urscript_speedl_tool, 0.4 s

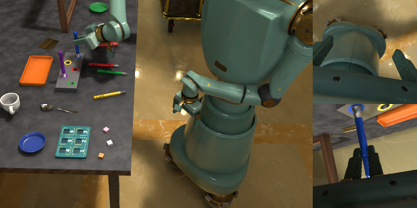R -260 804 1117, -81 50 31, -35 1 -94, 13. L 195 1047 941, 0 100 0, -65 0 76, 110. Camera 1712, 5 72 70, 100 -7 0

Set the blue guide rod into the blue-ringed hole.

speedl(in_tool([-0.005, 0.001, -0.001, 0.02, 0.00, 0.01]), a=5) # right
rq_move(255) # right
speedl(in_tool([0.000, 0.000, 0.000, 0.00, 0.00, 0.00]), a=5) # left
rq_move(0) # left
